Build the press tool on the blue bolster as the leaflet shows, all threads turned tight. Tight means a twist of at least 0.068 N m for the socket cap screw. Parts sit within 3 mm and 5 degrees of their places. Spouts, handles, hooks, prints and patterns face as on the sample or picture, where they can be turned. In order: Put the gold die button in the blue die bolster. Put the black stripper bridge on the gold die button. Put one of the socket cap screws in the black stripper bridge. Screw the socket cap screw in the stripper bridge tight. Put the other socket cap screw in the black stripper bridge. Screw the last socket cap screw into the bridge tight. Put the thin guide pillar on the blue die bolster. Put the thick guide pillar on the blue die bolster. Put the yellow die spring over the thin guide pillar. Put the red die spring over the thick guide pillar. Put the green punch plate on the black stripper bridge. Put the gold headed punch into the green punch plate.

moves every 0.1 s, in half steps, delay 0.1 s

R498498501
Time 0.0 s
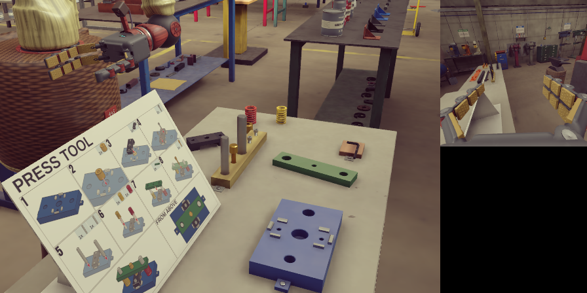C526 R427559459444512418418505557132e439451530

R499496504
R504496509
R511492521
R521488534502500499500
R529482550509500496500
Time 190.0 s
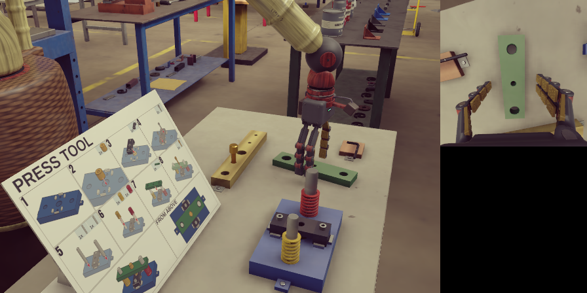C526 R557632503500600500444500417106e473499501

R499496498500500500460
R498496500500500500460
R498496500500500498460
R498496500500500498464
hold
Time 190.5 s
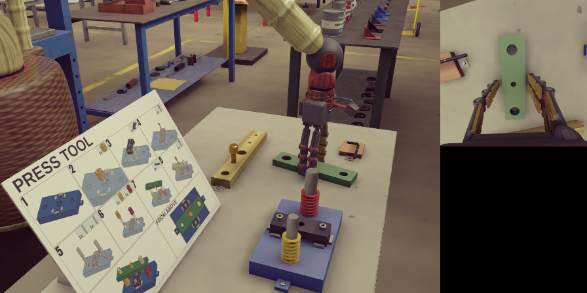C526 R558633503500600500444500417061e473499501

hold
hold
hold
R496488499500502500500
R497476497500506500500
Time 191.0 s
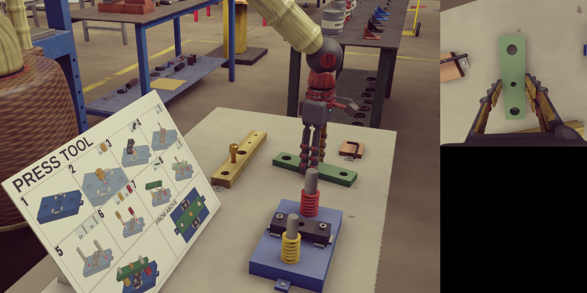C526 R558633503500600500444500417053e473499501

R496452493500512500500
R497422487500518500500
R493400476500528498500
R488386464500536498500
R484394447500538500500
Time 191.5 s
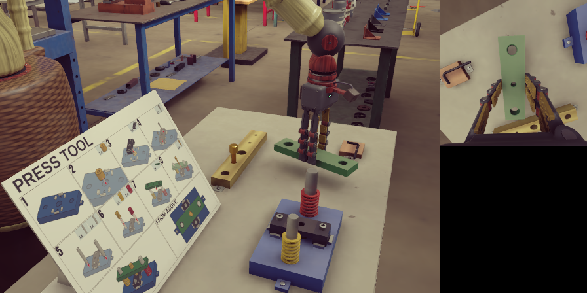C526 R556620500500600500430500429053e470489499

R483406434500538500500
R479426423500538500500
R478432419500540500500
R475436414500540500500
R474442412498538500500
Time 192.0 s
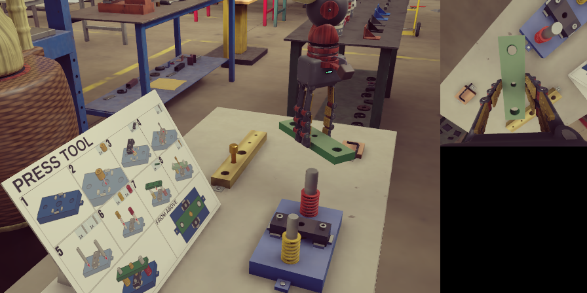C526 R551601481500600500409500459053e464473490

R472446409498538500500
R473450407500538500500
R471454407500538500500
R471460405500538500500
R471466405500540500500
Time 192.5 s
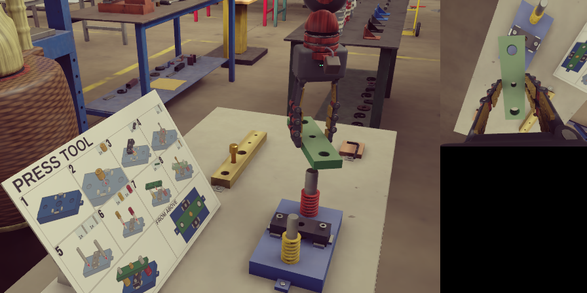C526 R544591457500600500400500494053e457465478

R471470405498540500500
R470482409498538500500
R472498417500536500500
R478514435500530500500
R484524455500524500500
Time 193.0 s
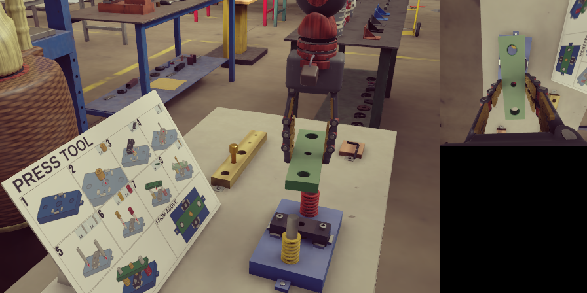C526 R538590433500600501404500529053e453464465

R491520477498514500500
R496512493498508500500
R498504501
R498498501
R498494500
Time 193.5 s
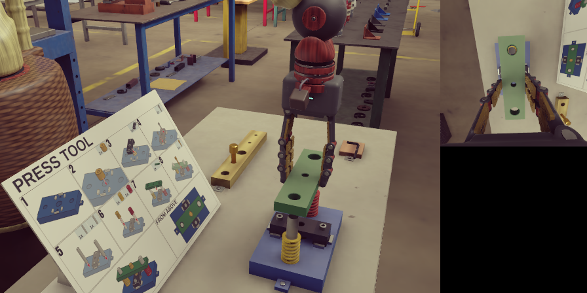C526 R537597428500600500408500539053e454468461

R496492499
hold
hold
hold
hold
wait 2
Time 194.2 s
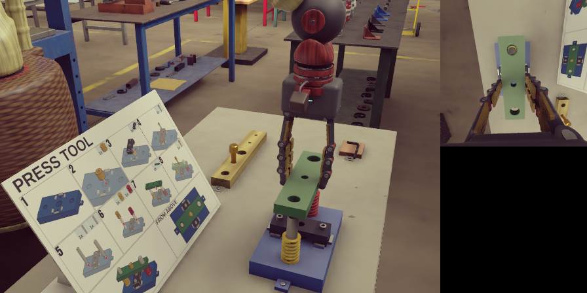C526 R537598428500600500408500538053e454469461

R498486501
R497486503
hold
hold
R498488500
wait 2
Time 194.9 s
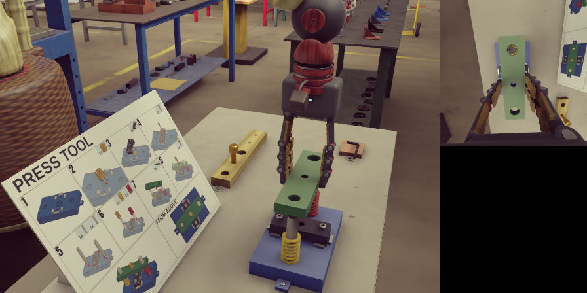C526 R537597429500600500408500538053e454469462

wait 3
R496490499
R496492499
R496496499500498500500
R498498500
R498500500
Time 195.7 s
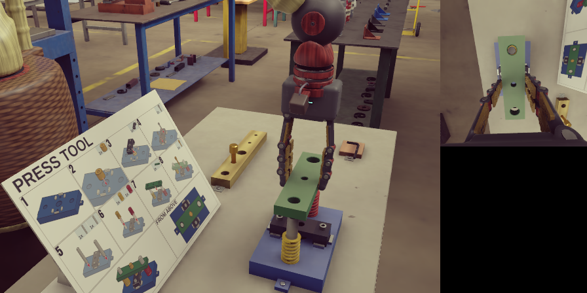C526 R537599429500600500407500537053e455469461

R498502501
R496502501
R496502501
R496498499
R496494499
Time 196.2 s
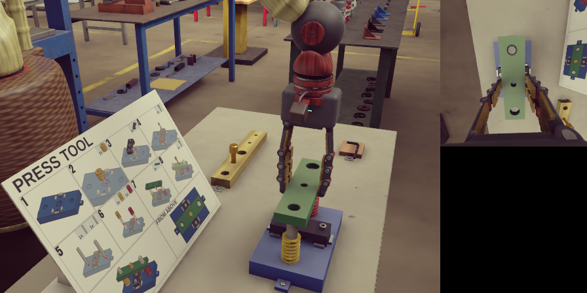C526 R537602429500600500407500537053e456472461

R498490500
hold
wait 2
R496494501
R496502501
R496514499
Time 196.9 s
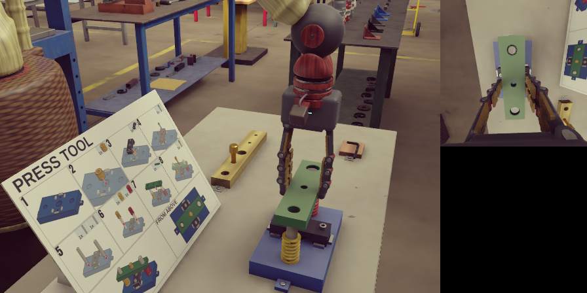C526 R537604429500600500407500537053e456473461

R498522500
R496524499
R496520501
R496508501
R496500501
